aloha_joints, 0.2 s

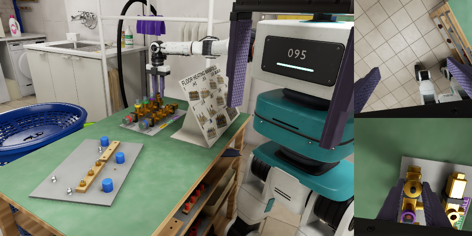R joints 116 113 -109 52 -101 88 -85, 92 -801 886, -1 0 -100, -43 90 0, 33. L joints 116 32 -82 79 -71 115 -127, 474 183 1207, 0 0 -100, 0 -100 0, 128. Torso joints 388. Base. Camera 737 354 1328, -51 -76 -41, -83 55 1
[2.017, 0.551, -1.424, 1.376, -1.245, 2.004, -2.216, 1.00, 2.020, 1.979, -1.906, 0.908, -1.761, 1.533, -1.486, 0.26, 0.388, 0.000, 0.000, 0.000]

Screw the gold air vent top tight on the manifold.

[2.019, 0.550, -1.423, 1.372, -1.244, 2.007, -2.217, 1.00, 2.048, 1.982, -1.900, 0.905, -1.786, 1.550, -1.019, 0.00, 0.387, 0.000, 0.000, 0.000]
